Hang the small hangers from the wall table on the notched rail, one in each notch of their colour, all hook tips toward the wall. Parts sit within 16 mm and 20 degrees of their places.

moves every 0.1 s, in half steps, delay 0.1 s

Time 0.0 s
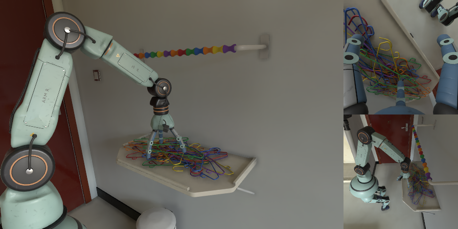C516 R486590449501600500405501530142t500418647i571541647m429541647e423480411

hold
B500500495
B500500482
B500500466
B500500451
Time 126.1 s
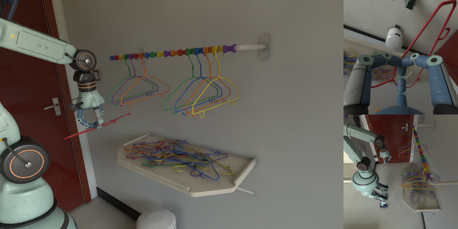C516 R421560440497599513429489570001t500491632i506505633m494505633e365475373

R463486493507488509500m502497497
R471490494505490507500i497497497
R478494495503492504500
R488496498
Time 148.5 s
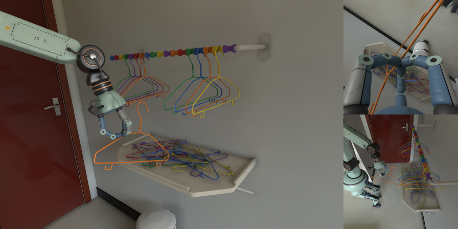C516 R457559407529596496427524564001t500491632i506505633m493505633e365472374

R513494520525498493500
R519492527529496492500
R527486536532496490500
R536480547530498490500
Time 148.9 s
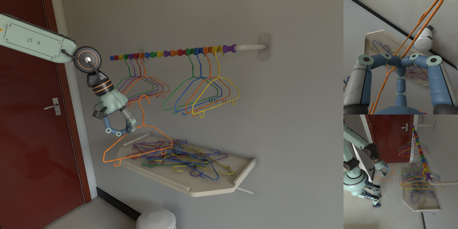C516 R461557412534593515427516566001t500491633i506505633m493505633e363472373

R545472558519498492500
R552464565
R552452565
R547440559502500500500
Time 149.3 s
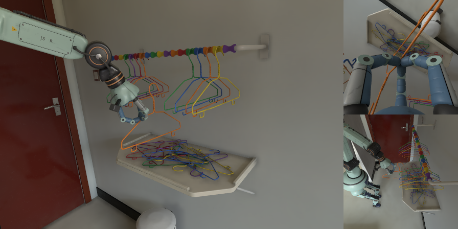C516 R471550425537589526427511567001t500491633i506505633m493505633e369473376

R540428550
R533420541
R526416534
R524416529
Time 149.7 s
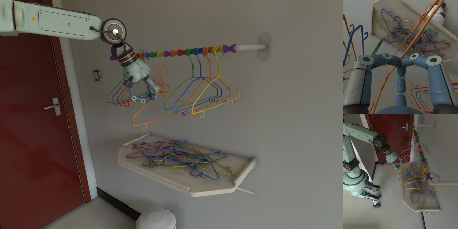C516 R479533436537589527427510567001t500491633i506505633m493505633e378475380

R524422529
R526436532
R529454536
R533474539
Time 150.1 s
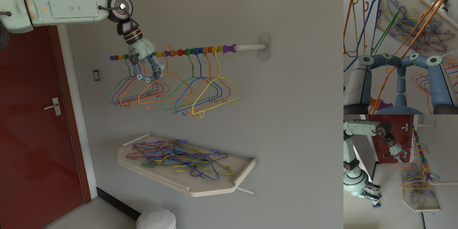C516 R485517442537589527427510567001t500491632i506505633m493505633e386478384

R531498538
R526520534
R519528523500500498500
R512530516
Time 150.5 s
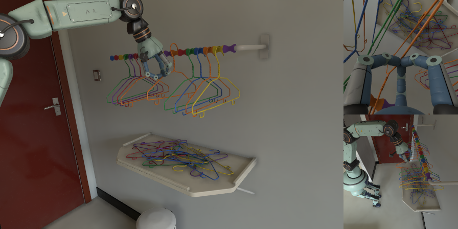C516 R491518450537589527427510567001t500491633i506505633m493505633e395482390

R507526509
R503520504
R502516500
R500510500
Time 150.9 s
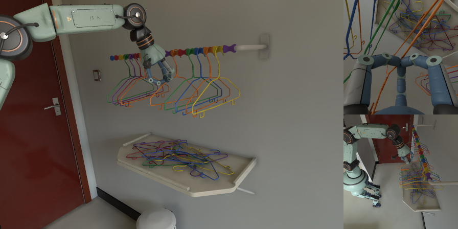C516 R492524452537589527427511567001t500491633i506505633m493505633e396483391

R500506500
hold
hold
R500500500
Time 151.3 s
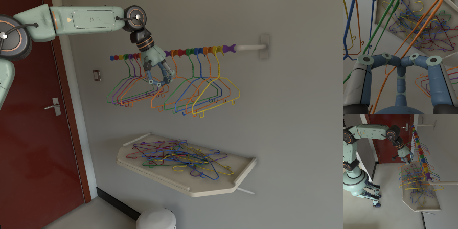C516 R493525452538589527427511567001t500491632i506505633m493505633e396483391

hold
Rt500500498i499498497m501498497
R500502502t500495500i506501499m495501499
Rt500491501i510504500m491504500
R500502502t500491501i510504500
Rm494503501
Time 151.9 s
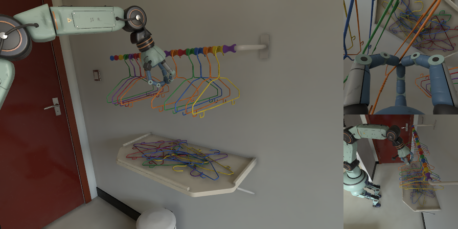C516 R493525452538589527427511567009t500486632i510506632m490506632e396483391

R498500502t500498500
R498502502i501501500
R498498502
R492484497
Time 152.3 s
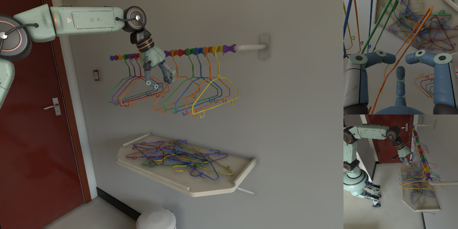C516 R492525453538589527427511567022t500481633i517509632m484509633e396483391

R485472494
R469476502499504504500
R457494518501510510500
R456536543500516516500
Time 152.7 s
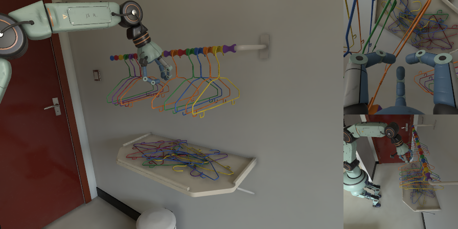C516 R489521452537589526427510568022t500481633i516509632m484509633e394482391

R463576562500518518500
R475600567501520520500
R486606563502520518500
R492610557502518518500
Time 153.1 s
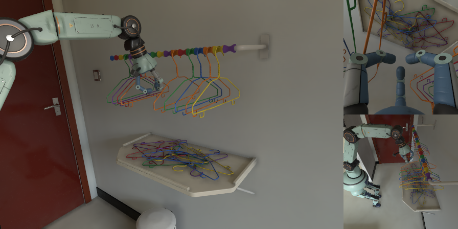C516 R480535464528593522437501577022t500481633i516509632m484509633e395485396

R497610554502518518500
R503612553502518518500
R508614549502518518500
R508616545502518518500
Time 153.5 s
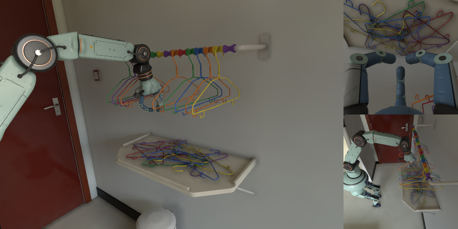C516 R479559476518596520449492586022t500481633i516509632m484509633e403494406

R508616543504518517500
R508616543504520517500
R509614542504520515500
R507602537504516513500
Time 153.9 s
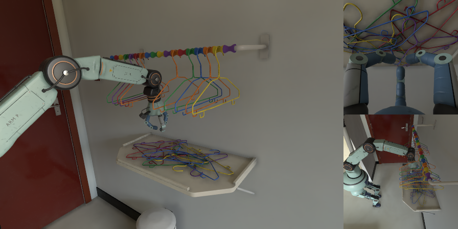C516 R481585486507598519464485592022t500481633i516509632m484509633e413509417

R506590531503514510500
R503566523503512508500
R502546514503508504500
R501522506502504502500
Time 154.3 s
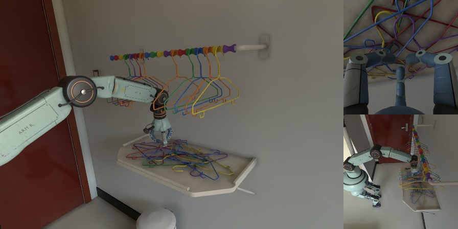C516 R482605493501598520476480595022t500481633i516509632m484509633e419524423

hold
hold
hold
R500500500
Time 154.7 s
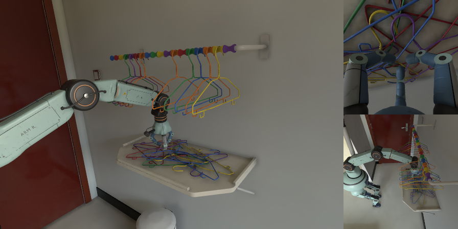C516 R482608494500598521477479595022t500481633i516509632m484509633e420526423

hold
hold
R501506504
R503514506502502500500
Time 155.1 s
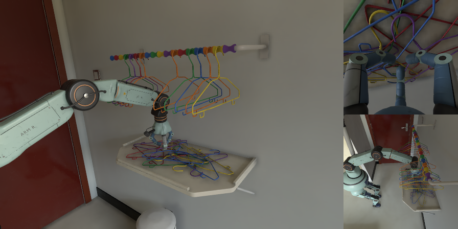C516 R482608494500598521477479595022t500481633i516509632m484509633e420526423

R503524510504504503500
R504530513503504504500
R504528513501506504500
R503524510502506502500
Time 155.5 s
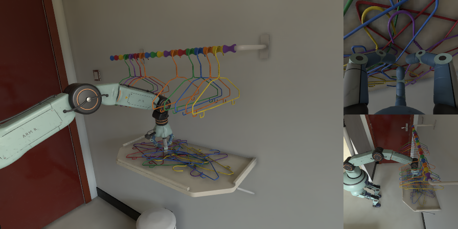C516 R483612496499597523480477595022t500481633i516509632m484509633e422530425

R501518506502504502500
R501514504
hold
hold
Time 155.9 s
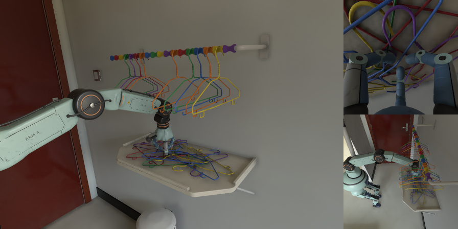C516 R483616498498597524483476596022t500481633i516509632m484509633e423535426

R500500500
hold
Rt500506500i496498501m504498500
hold
Ri496498500m505498500
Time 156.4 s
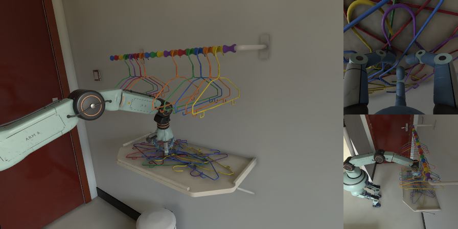C516 R483617498498597524483476596020t500482633i516509632m484509633e423535426

Rt500505500i495497500m505497500
Rt500504500i495497500m504497500
Rt500505500i495497500m504497500
Rt500505500i495497500m505497500
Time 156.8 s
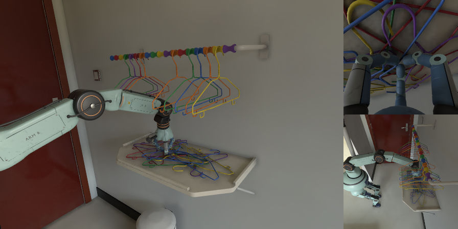C516 R483617498498597524483476596007t500489633i510506633m490506633e423535426

Rt500500499i495497499
Rt500501499i499498499m501499499
Rt500505496i495496495m505497495
hold
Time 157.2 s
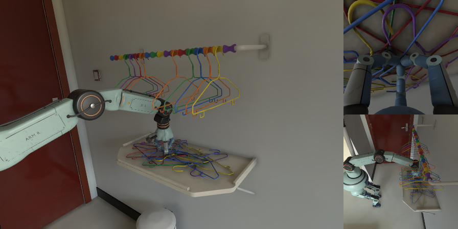C516 R483616498498597524483476596002t500490633i507505634m493504634e423535426

R500500500504500503500
R500496498510500503500i495496495m505496495
R500494498516500504500t500506497i494495495m506495495
R500492498520498505500t500506496i493495494m507495494
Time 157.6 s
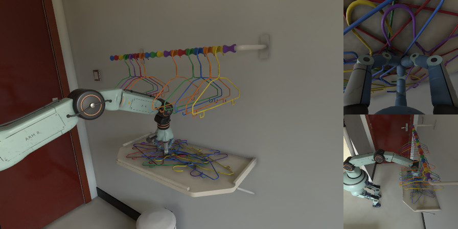C516 R483616498497596527484473595002t500491633i507505633m493505633e423534425

R498492498524496505500
R498488498530498504500t500507496i492494493m508494493
R497486494534498505500
R493482491538496503500t500508495i491493492m510493492
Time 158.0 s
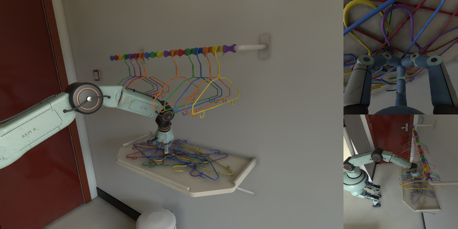C516 R483614498493590543483456588002t500491633i507506633m493505633e424527420

R490476487542494500500t500509494i490492491m510493491
R486472482545494498500i489492490m511492490
R487464476543494494500
R490454466542494487500t500510493i488491489m512491489
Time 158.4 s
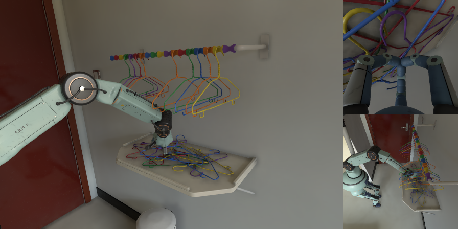C516 R480609496491573568480432571001t500491633i507506633m493506633e424518413

R488442452538492485500
R482436439528490484500t500511492i487490487m514491487
R471436430516486486500
R460440424505484491500t500512491i486490486m515490486
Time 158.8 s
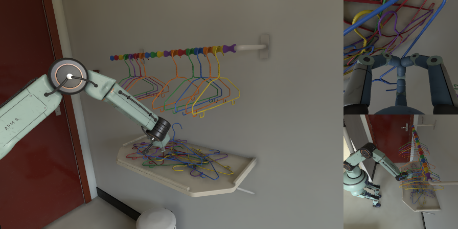C516 R478597486493553584469418549001t500491633i506506633m493505633e422508404

R450450425493484495500
R442456424480486497500t500513491i485489485m516490485
R439460427472488498500t500514490i484488484m516489484
R441462432468488498500
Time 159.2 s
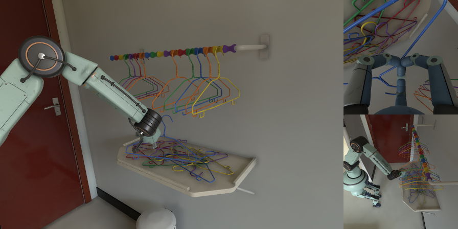C516 R467585469488556582460422548001t500492633i506506633m493505633e413494394

R449468443466488495500t500514489i483488483m518489483
R458472452468490496500t500515489i482487482m518488482
R470480466474492497500
R481486479480494497500t500516487i481487480m519488480
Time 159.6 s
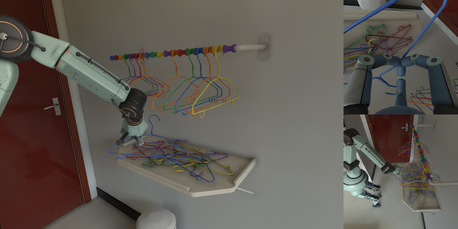C516 R455578455485573566454436561001t500492633i506506633m493505633e398483388

R491492491
R498498498t500516487i482486479m520487479
hold
hold
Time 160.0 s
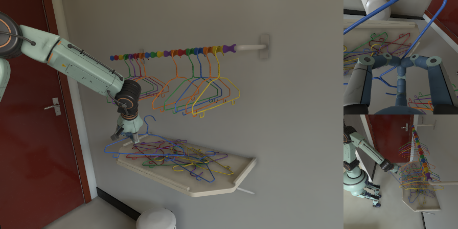C516 R452577452484579559452441565000t500492632i505506633m494506633e395481387

R493494495492498497500t500515488i483486481m518487481
R483490488486496496500t500512491i487489486m514489486
R476484481481492493500t500509494i490491490m511491490
R471482476475490491500t500507495i492492492m509493492
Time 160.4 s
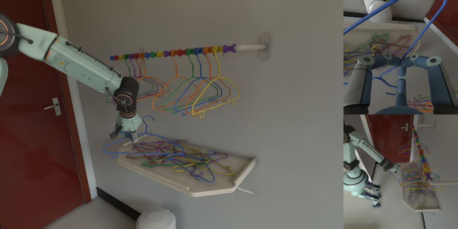C516 R451576451484582555450445567000t500492632i505506633m494506633e392480387

R464480471468488486500t500506496i494493494m507494494
R456480468462488481500t500505497i495494495m506495495
R454478466459486476500i496495495m505495495
R456478466457484474500t500504497i497495496m504496496
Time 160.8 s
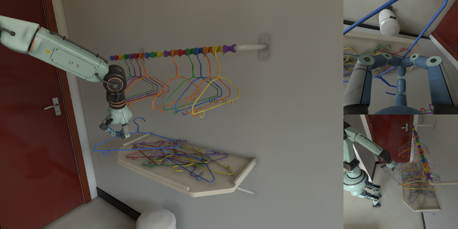C516 R443572444490594534440467573000t500492633i505506633m494506633e382476384

R458480468459486474500
R461480473463488475500t500504498i498495497
R465476473469488476500t500504498m503496497
R469472474477490477500i497496497
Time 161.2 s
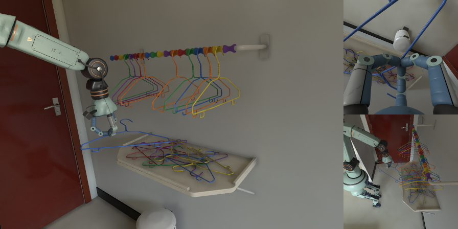C516 R434568437507600505429502571001t500491633i506506633m494506633e372473378

R475470476485492480500
R479472479488494482500
R484476482492496485500t500503498
R490482487495496489500
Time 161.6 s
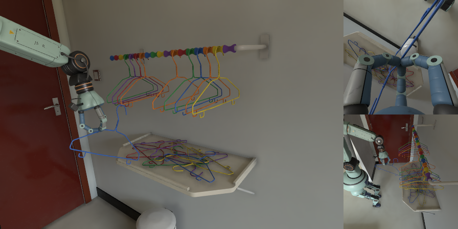C516 R429561431523597493427522565001t500491633i506506633m493506633e365472371

R495490491i497497497
hold
hold
hold
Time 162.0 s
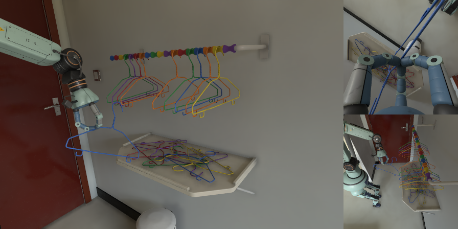C516 R428559429528596491427527563001t500491633i506506633m493506633e363471367

hold
R501500504504500499500t500504497i496496496m504496495
R503498506509500495500
R505496507515500494500m504496496
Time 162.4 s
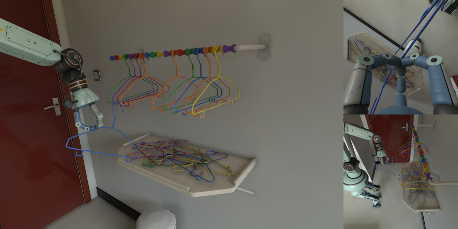C516 R428559429528596492427527563001t500491633i506506633m493506633e363471367

R507496509519498494500
R510496513523498491500
R512494518528498490500
R513494522532498490500
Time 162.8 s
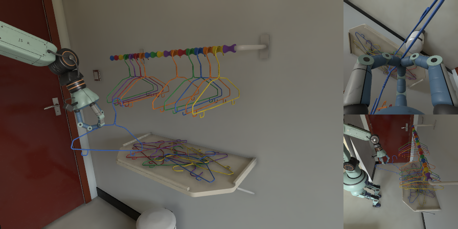C516 R430558432533594505428522566001t500491632i506506633m493506633e359471363

R519492525534498488500
R528486534532498488500
R534480545528498490500
R545472558517498494500
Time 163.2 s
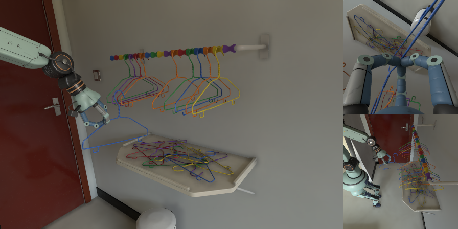C516 R434556438541587528428512569001t500491632i506506633m493506633e355471360

R552462565
R550450563
R543438554
R535426543
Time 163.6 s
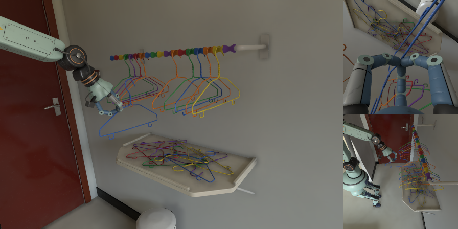C516 R445547452542584534428508569001t500491632i506506633m493506633e362471368

R531418538
R526418532
R524418529
R524424529
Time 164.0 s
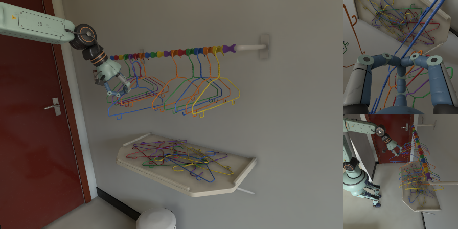C516 R452530461542584534428508569001t500491632i506506633m493506633e368472374

R526436532
R529456538
R531480540
R529504536t500505498i495495496m505495496
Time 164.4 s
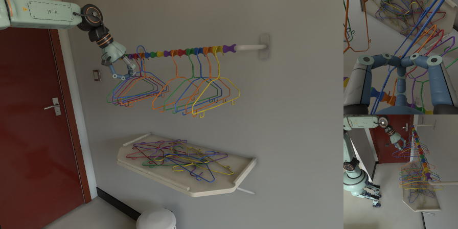C516 R457516468542584534428508569001t500491632i506506633m493506633e374474382

R526520532
R519528523
R512528514
R505524507
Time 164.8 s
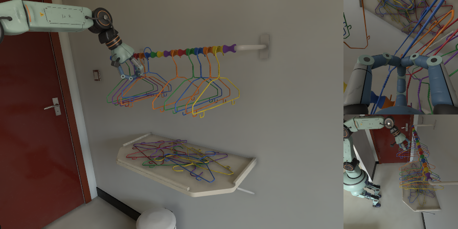C516 R463519475542584534428508569001t500491633i506506633m493506634e380477388

R502520502
R502516502
R502510502
R500506500
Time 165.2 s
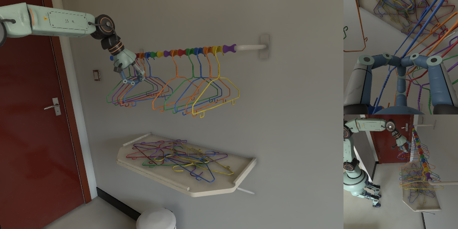C516 R464524476543584534428508569001t500491633i506506633m493506634e381477389

hold
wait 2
Rt500505497m505495495
R500502502t500501498i499497497m502497496
Rt500495499i505501498m495501498
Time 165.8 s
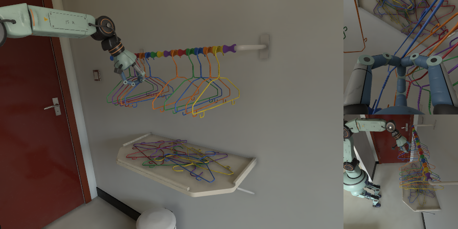C516 R464524476543584534428508569001t500491633i506506633m493506633e380477389

R500502502t500490501i510504500m491503500
R498502502t500490501m490504500
Rm493503501
R500500502t500498499m497502500
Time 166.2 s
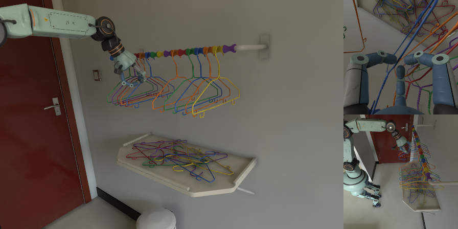C516 R464525476543584534428508569019t500482633i514509633m485508632e380477389

R498498502
R492486497t500501500
R484470486502502500500
R470460470502512500500
